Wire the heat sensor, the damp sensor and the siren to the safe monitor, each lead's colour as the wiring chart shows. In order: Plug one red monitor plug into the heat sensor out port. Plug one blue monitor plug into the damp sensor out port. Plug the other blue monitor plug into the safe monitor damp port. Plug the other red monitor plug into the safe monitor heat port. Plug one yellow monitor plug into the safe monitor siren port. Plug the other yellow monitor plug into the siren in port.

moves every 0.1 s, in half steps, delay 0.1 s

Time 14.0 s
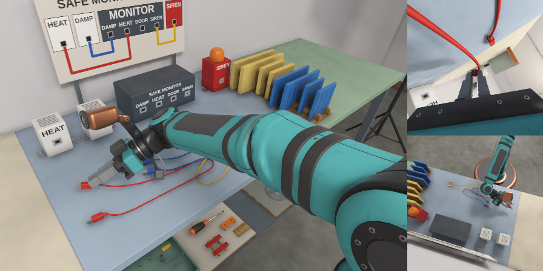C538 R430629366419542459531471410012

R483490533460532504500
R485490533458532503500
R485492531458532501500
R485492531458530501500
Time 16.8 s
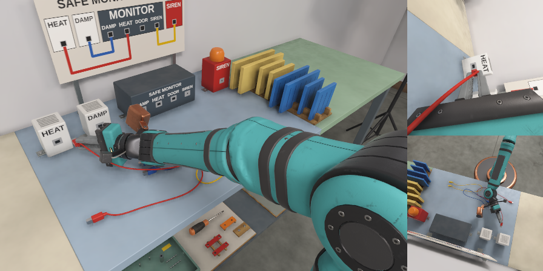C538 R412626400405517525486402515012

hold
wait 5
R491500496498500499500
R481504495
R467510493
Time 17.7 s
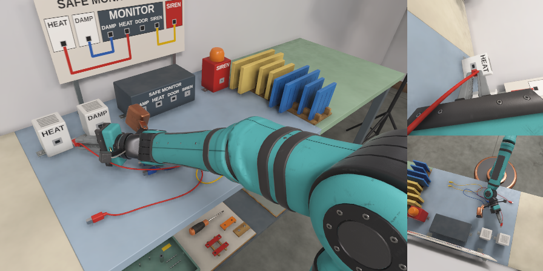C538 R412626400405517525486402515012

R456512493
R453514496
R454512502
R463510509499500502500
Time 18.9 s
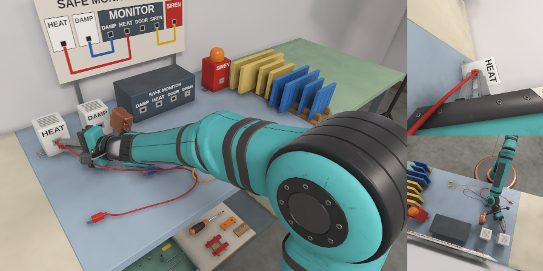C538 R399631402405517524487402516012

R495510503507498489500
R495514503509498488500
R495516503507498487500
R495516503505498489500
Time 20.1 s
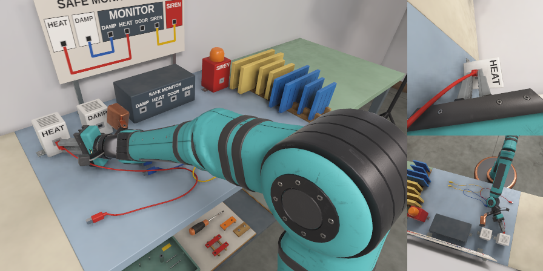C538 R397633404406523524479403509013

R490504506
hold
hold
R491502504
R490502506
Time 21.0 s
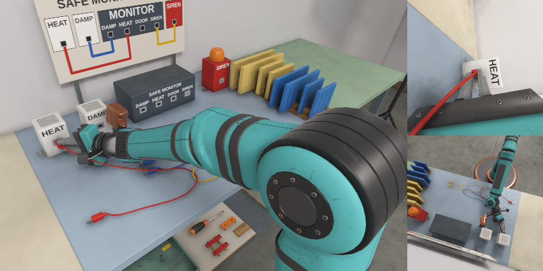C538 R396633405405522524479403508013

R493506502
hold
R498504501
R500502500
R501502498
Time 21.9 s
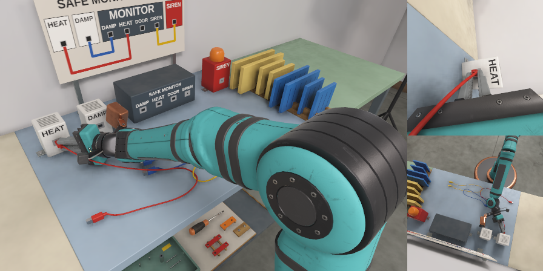C538 R396632405405522524480402508013

hold
hold
hold
R505496497501500498500
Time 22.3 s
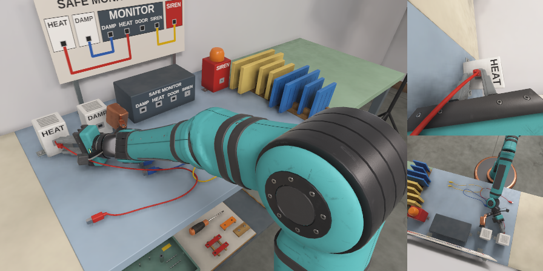C538 R396633405406523524479403509027

R513494497
R526492495502498499500
R539486494507492498500
R544482491514486495500
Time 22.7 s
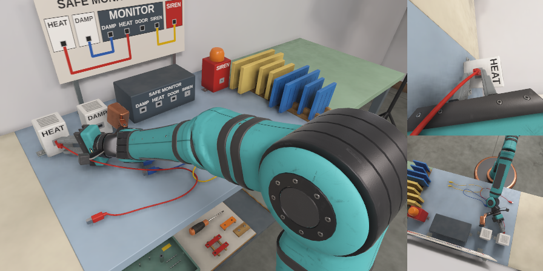C538 R398633405406523524478403508027

R545478487522480495500
R542476482527474493500
R542472482531470494500
R542470480533468492500
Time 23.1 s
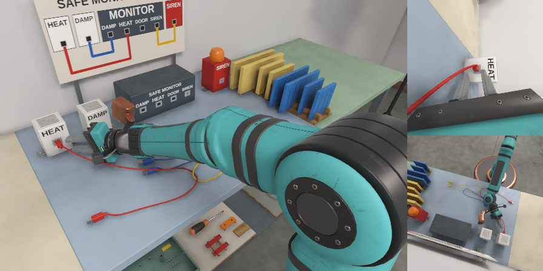C538 R405630403404524517475403496027

R544472483535466493500
R547476486536466491500
R550480491536466491500
R552482493533466492500
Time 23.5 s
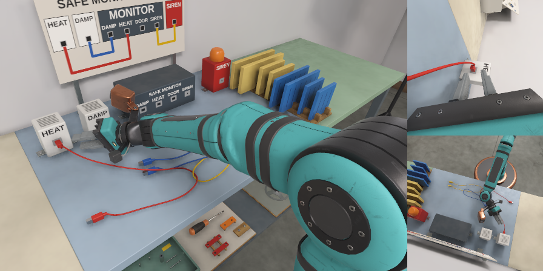C538 R412626400404526504474407473027

R551484495533466492500
R551484495533466492500
R552486497536466491500
R552488497536466491500
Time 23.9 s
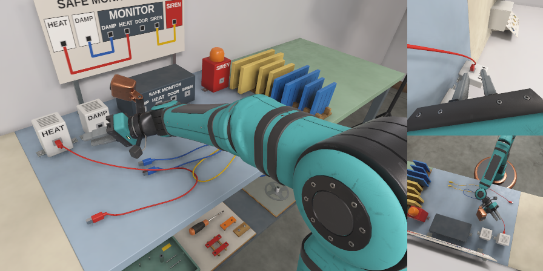C538 R420624400405531492477416451027

R552490499536466491500
R552492499533466492500
R553492502533466492500
R554492500533466492500
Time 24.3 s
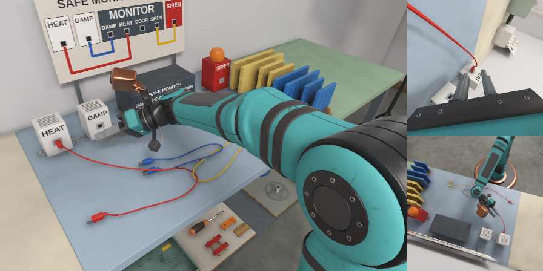C538 R429622400410538481484429432027

R553494502536466491500
R551492501536466491500
R551494501536466491500
R553494502534466490500
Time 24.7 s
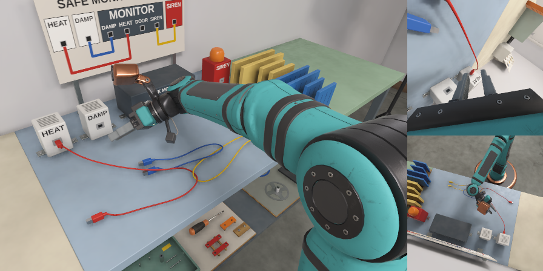C538 R437621400416547473496444417027

R553496502534466490500
R553498502534466490500
R553498502536466491500
R555498502536466491500
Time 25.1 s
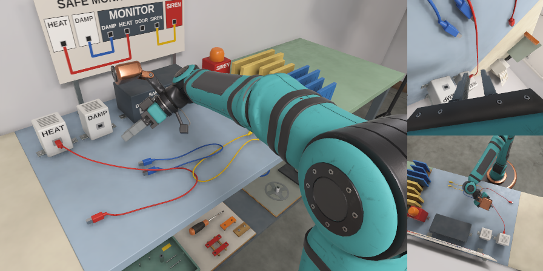C538 R446621401424557468510461408027

R555498502536466491500
R553500502534466490500
R554502500534466490500
R554504500533466492500
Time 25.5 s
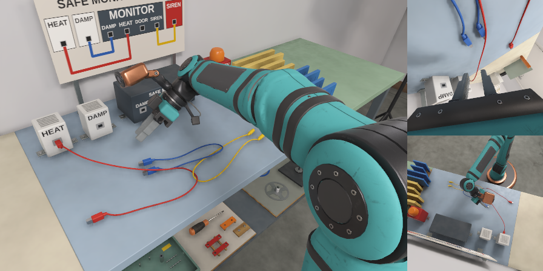C538 R454621402434567467526479406027

R550508499531468492500
R544510497527474493500
R528516495520480493500
R517520492514486495500
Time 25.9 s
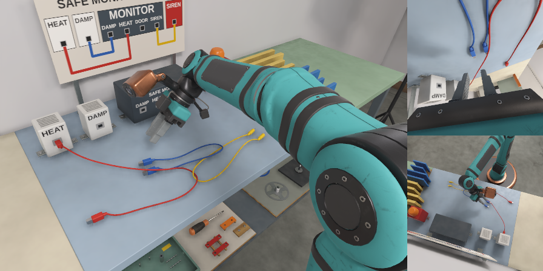C538 R463623402442575468542494410027

R504520491509490498500
R500514492
R498506493
hold
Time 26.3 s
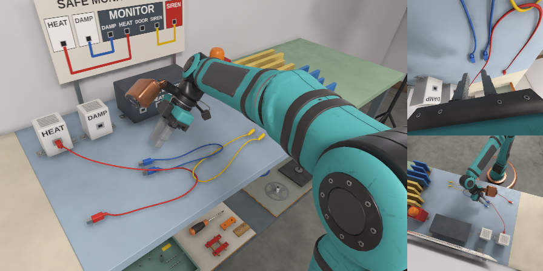C538 R464626401446578469548499412027

hold
hold
R501498498
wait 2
R497508497498502506500
R493518496494504513500
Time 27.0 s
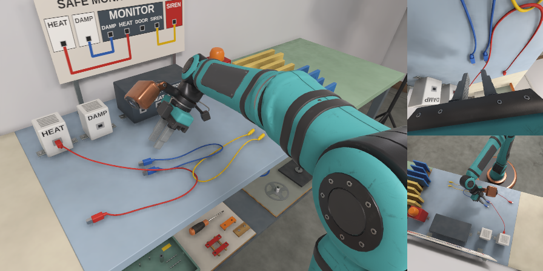C538 R464627401446578469548499413027

R491530494490506522500
R489538493486506529500
R489542493485506533500
R489544493485506533500
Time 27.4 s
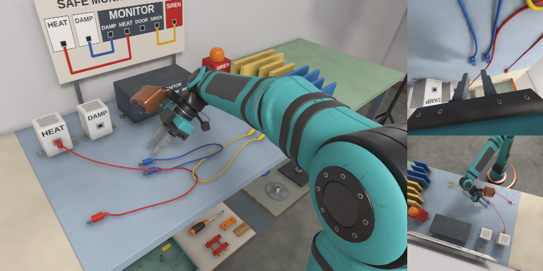C538 R462632401436569467546500411027

R489542493489506524500
R489538493
R493528494497502505500
R497516497
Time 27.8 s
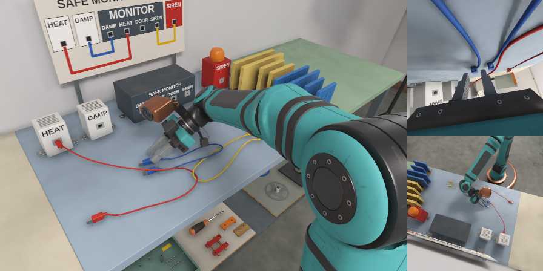C538 R461639400427558465543500410027

R499508498
hold
hold
hold
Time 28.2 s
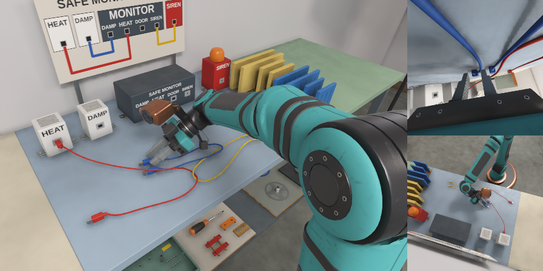C538 R460641400426558465543500410027

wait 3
R503496497500500500496
R503496497500500500489
hold
R501498498500500500490
R501498498
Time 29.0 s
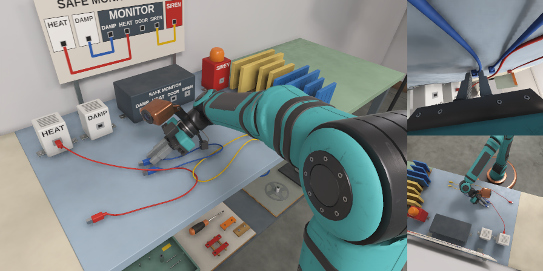C538 R461641400426558465543500410016

hold
hold
R501494498
R501482498
R501466498
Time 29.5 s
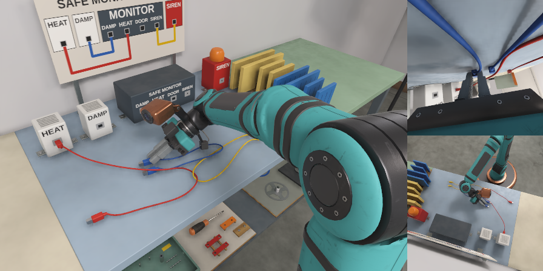C538 R461640400426558465543500410012

R499454498494506500500
R496450501483512502500
R493456504472518503500
R490466508465524505500
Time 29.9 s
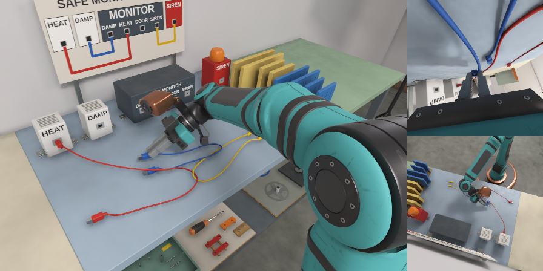C538 R460634400425556465540495408012

R487474509461526506500
R485478510459528506500
R482482512459528506500
R482484514459530506500
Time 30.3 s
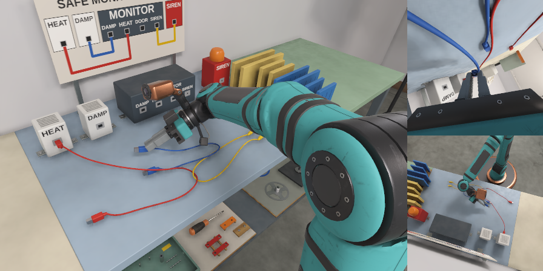C538 R458630402418546465527476407012

R479486515459530506500
R479488515462530504500
R479490515462528504500
R480490513460528504500
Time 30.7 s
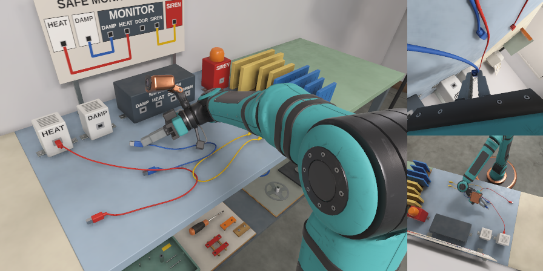C538 R455628405412536469512455412012

R482490514459528506500
R482490514459530506500
R481492516459530506500
R480492513460530504500
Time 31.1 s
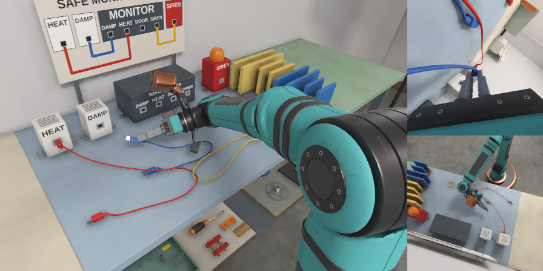C538 R452627407407528476500436423012

R480492513462528504500
R480492513462528504500
R482492514461530506500
R481492516459530506500
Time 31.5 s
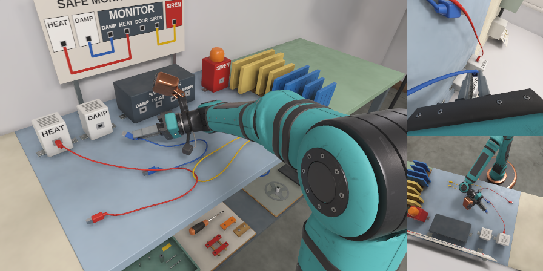C538 R448626410403521486491420441012

R482494514459530506500
R482494514460528504500
R482494514460528504500
R482494514460528504500
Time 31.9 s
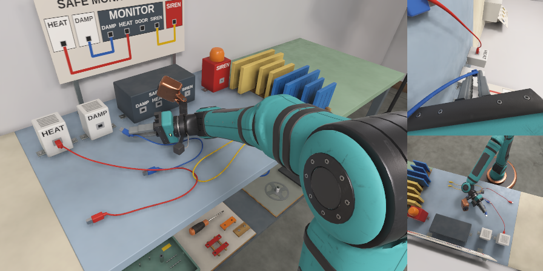C538 R445626413401516498486408463012

R482496514460530504500
R484496514460530504500
R482498514460530504500
R482498514462528504500
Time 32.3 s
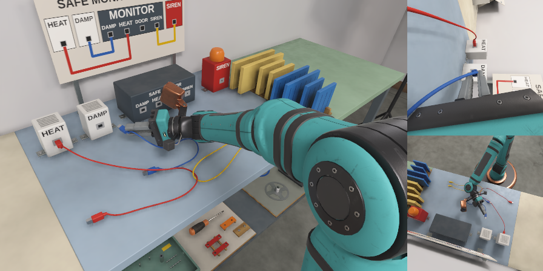C538 R442625415402515510484402488012

R484498512466526503500
R486498513470522504500
R484500512477518502500
R484502512483512502500
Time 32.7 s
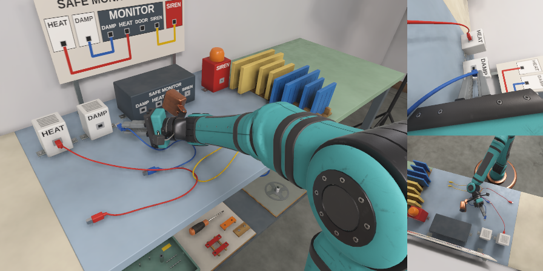C538 R439626418403516521486401509012

R487500511489508501500
R492500508
R495498505
hold
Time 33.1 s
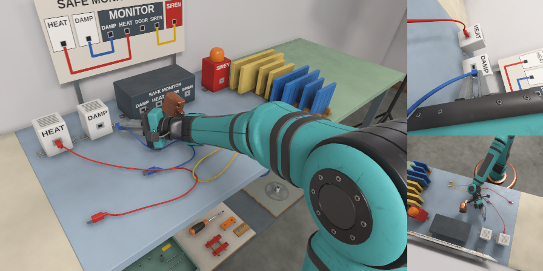C538 R437626420404517524487402516012

hold
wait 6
R491500496
R479504494501500498500
R465510493
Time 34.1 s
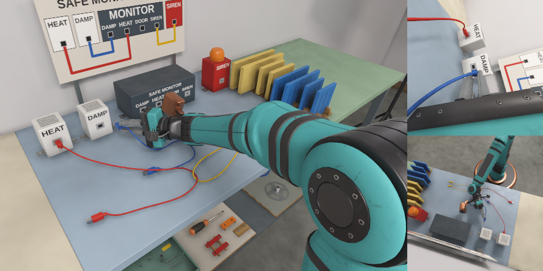C538 R437626420404517524487402516012

R456512495
R453514498
R454514502
R463510507
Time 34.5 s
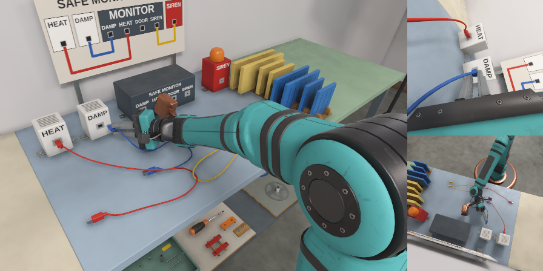C538 R430629420405518524486402516012

R470506511
R480504511
R485502510
R491500510
